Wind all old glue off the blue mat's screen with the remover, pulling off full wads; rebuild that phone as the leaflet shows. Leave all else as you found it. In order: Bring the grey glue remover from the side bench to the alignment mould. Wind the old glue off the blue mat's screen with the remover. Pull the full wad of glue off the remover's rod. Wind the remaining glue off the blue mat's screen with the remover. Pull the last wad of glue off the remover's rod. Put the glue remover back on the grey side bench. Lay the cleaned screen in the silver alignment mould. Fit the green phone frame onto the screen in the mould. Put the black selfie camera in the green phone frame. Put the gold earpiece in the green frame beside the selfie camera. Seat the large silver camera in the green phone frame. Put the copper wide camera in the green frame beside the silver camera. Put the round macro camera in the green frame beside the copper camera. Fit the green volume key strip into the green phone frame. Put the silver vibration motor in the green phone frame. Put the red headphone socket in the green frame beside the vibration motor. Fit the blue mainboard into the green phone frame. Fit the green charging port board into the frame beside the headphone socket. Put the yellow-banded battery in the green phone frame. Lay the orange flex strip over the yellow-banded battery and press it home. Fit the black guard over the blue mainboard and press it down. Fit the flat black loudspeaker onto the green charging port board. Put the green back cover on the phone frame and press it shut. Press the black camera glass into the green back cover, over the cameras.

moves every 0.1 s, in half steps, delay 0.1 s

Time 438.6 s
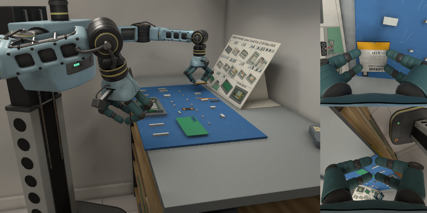C519 R483564410514594531409500542004t519490609i519510609m481509609r481490609e400526382 L549587589500600500405500469044t519529614i519469614m481469616r481529614e478528617

L450498442500504500500
L435498422500504500500
L422498409500504500500
L415498401500504500500e495496504
L414498397498504501500e504496498
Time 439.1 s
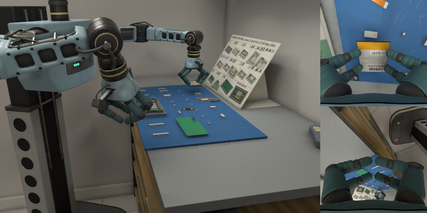C519 R483564410514594531409500542004t519490609i519510609m481509609r481490609e400526382 L540587577501600500404501471044t519529614i519469614m481469616r481529614e475528619

L414498397499506503500e510494493
L411498396
L411498396499506503500
L411498396
L411498396498506501500
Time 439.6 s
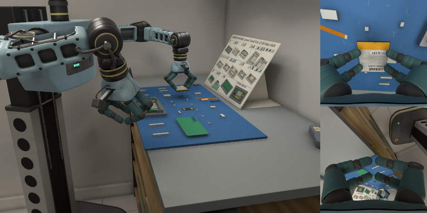C519 R483564410514594531409500542004t519490609i519510609m481509609r481490609e400527382 L523587556501600501403501474044t519529614i519469614m481469616r481529614e477528618

L413498395
L413498395498506501500
L413498395
L412498398498506501500i500513494m500508499r500489495e555500425
L416502402e554498422
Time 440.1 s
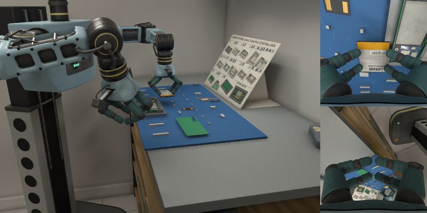C519 R483564410514594531409500542004t519490609i519510609m481509609r481490609e400527382 L505586535501600500403501478044t519529614i519469614m481469616r481529614e486529609

L423508412498504501500
L442518432
L460528457499502503500
L479524479
hold
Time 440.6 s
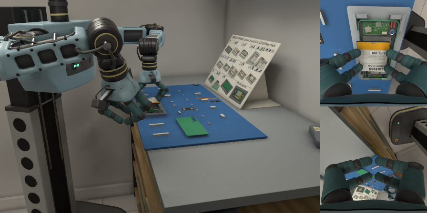C519 R483564409514594531409500542004t519490609i519510609m481509609r481490609e400527382 L491589518500600501402501480044t519529613i519469615m481469617r481529614e495530595

hold
hold
hold
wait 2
L500500504
hold
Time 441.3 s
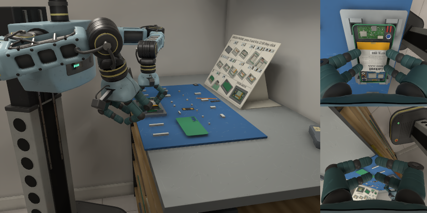C519 R483564409514594531409500542004t519490609i519510609m481509609r481490609e400527382 L490591517500600500402500480044t519529613i519469615m481469617r481529614e495531593

hold
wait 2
L499504503499500498500
L499508503
hold
Lt500493498i500514493
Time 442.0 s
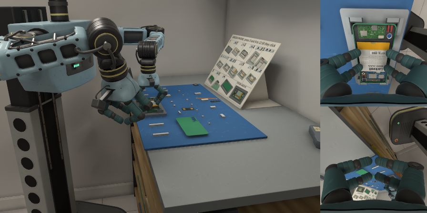C519 R483564409514594531409500542004t519490609i519510609m481509609r481490609e400527382 L490591518500600500402500480044t519529613i519469615m481469617r481529614e495531594

hold
hold
hold
L496500502
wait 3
Lt500495499i500511495m500506499r500492497
Lt500498500i500504499m500502500r500497499
Lt500502501i500498501m500498501r500502501
